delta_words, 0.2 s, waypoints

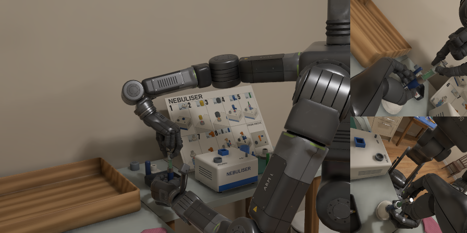R -38 439 1266, 1 100 -1, 93 -1 -37, 8, tips 15 35 124, 24 57 125, 6 58 125, -10 40 61, -21 40 55. L -41 524 1260, 23 10 97, 97 0 -23, 13, tips 15 -32 124, 25 -59 126, 7 -60 125, -10 -43 56, -22 -42 51. Base. Camera 600, -1 25 97, 100 5 0

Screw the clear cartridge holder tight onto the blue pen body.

R up 1 cw 1 close 8t501511497i499496498m500494498r500500498l500500498 L down 3 tipaway 0 close 13t500478492i497514495m499510496r500500500l501501501
